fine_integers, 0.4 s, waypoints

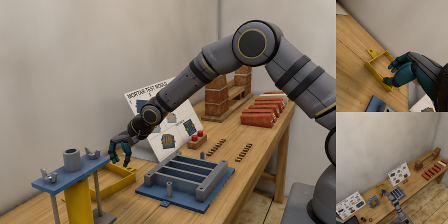R 647 -10 124, 13 1 -99, 99 -3 13, 25, tips 13 20 105, 18 58 105, 4 58 105. Base. Camera 112 589 508, 49 -82 -29, -86 -50 -4
64683,-1000,12397,21935,21197,1515,2512,1281,2016,10456,1822,5799,10529,357,5777,10478,0,0,0

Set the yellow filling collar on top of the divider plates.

68436,-2312,6422,23685,19541,859,2408,1351,2119,10470,1851,5744,10519,363,5732,10462,-4,27,1
